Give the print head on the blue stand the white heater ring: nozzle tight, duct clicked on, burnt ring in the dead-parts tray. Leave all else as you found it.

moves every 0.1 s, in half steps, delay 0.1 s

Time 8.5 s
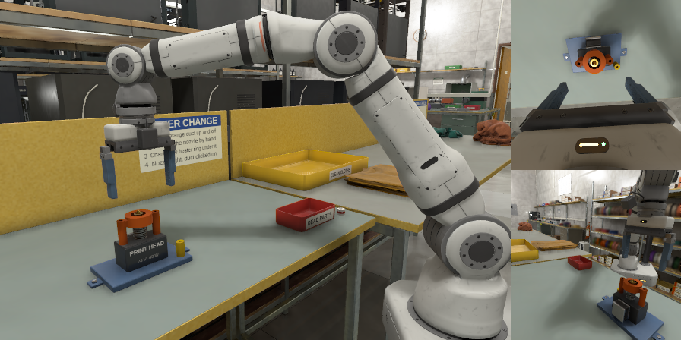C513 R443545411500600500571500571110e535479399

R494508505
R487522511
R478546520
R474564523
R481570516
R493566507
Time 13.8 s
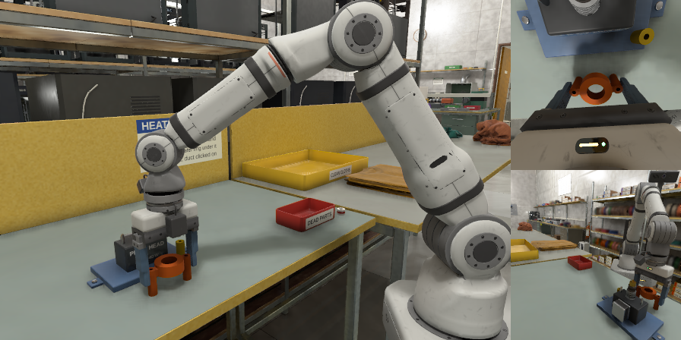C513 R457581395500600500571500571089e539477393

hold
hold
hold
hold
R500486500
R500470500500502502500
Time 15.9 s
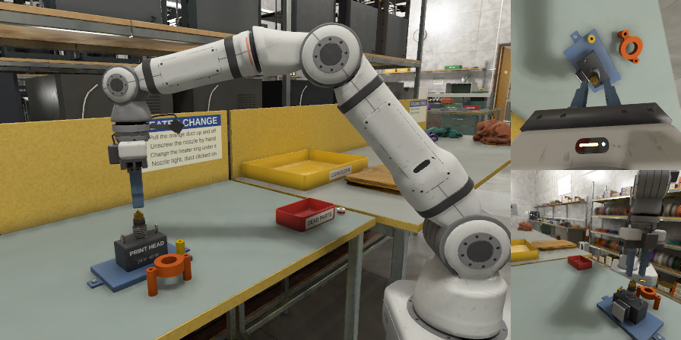C513 R438553415500600500522500403029e530483401

R498504502502520500500
hold
R500500500500500500500
hold
hold
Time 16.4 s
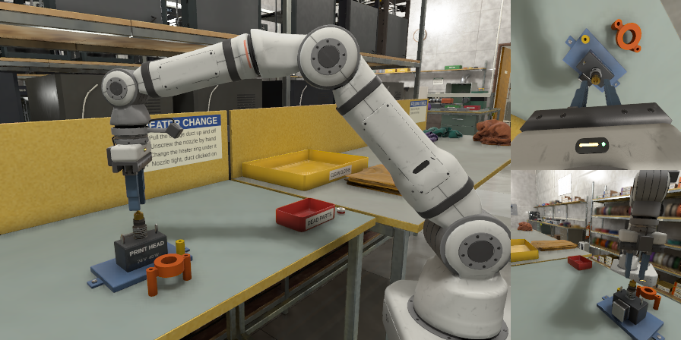C513 R438555415500600500505500400029e529484401

hold
R502504498
R502512500
R500522500
R498526500
R500522500
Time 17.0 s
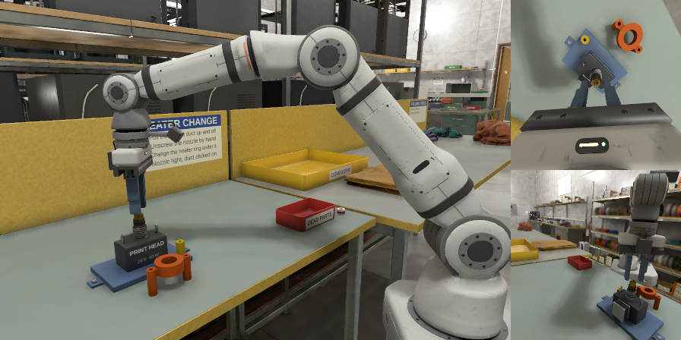C513 R438557415500600500505500400029e529484401

R502514500
hold
hold
R500500500500500500470
hold
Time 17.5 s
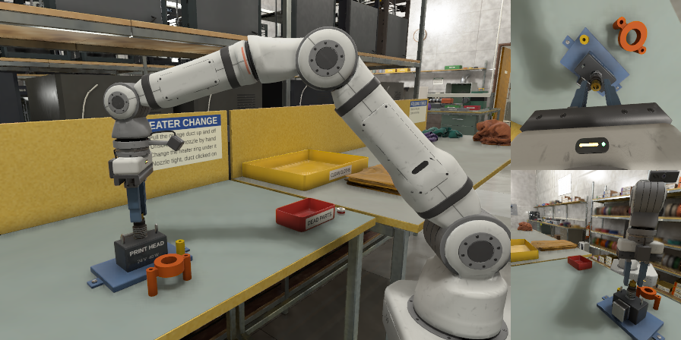C513 R438561415500600500505500400029e529484401

hold
hold
hold
hold
R500500500500492500500
R500500500500454500500
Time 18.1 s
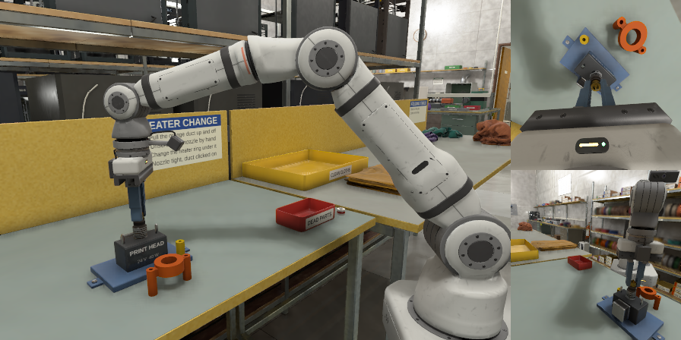C513 R438561415500600500505500400017e529484401

R500500500500412500500
R500500500500390500500
R500500500500386500500
R500500500500386500500
R500500500500386500500
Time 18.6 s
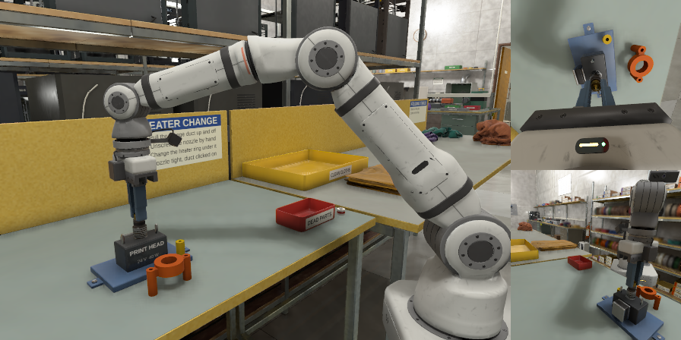C513 R438561415500600500572500430017e528484401

R500500500500386500500
R500500500500386500500
R500500500500386500500
R500500500500386500500
R500500500500386502500
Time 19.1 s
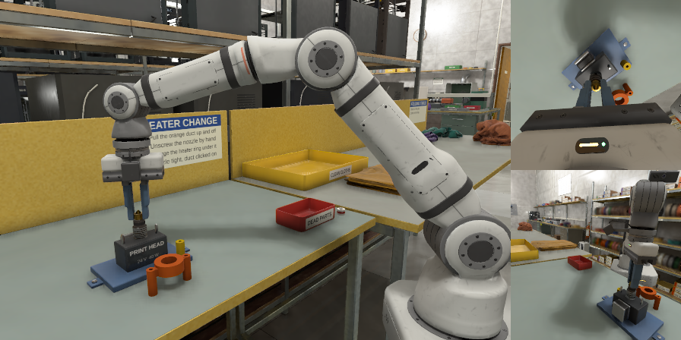C513 R438561415500600500596500527017e528485401

R500500500500386502500
R500500500500386500500
R500500500500386500500
R500500500500386500500
R500500500500386500500
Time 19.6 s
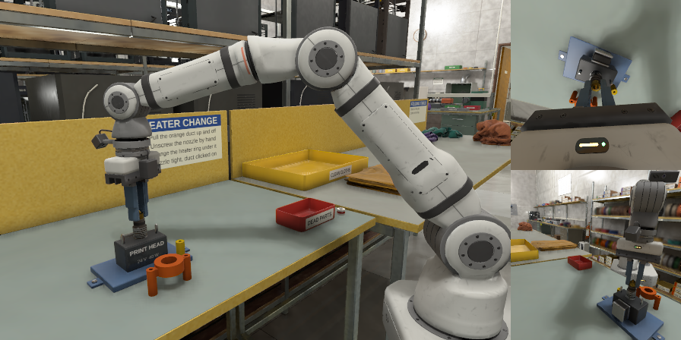C513 R438561415500600500525500597017e528484401

R500500500500386500500
R500500500500386500500
R500500500500386500500
R500500500500386502500
R500500500500386502500
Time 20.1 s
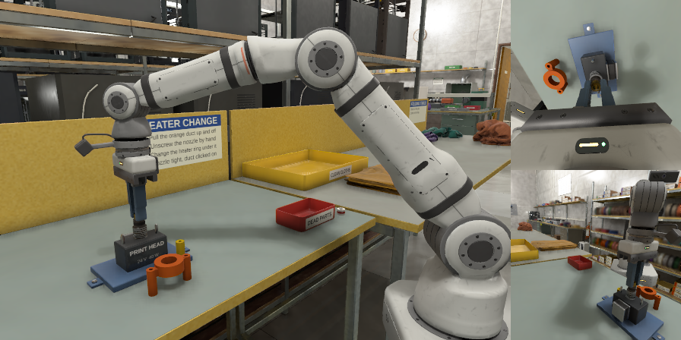C513 R438561415500600500428500570017e528485401

R500500500500386500500
R500500500500386500500
R500500500500386500500
R500500500500386502500
R500500500500386502500
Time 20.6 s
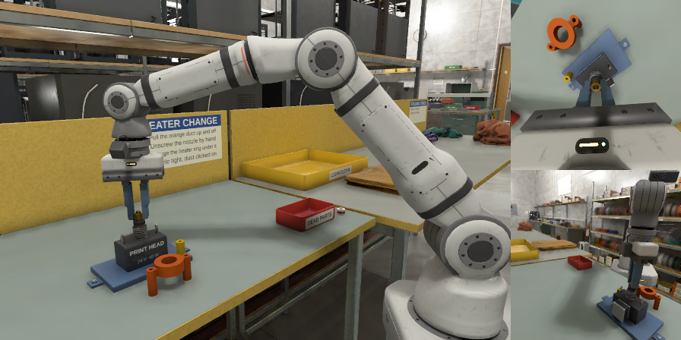C513 R438561415500600500401500483017e528485401

R500500500500386502500
R500500500500394500511
R500500500500432500500
R500500500500474502500
hold
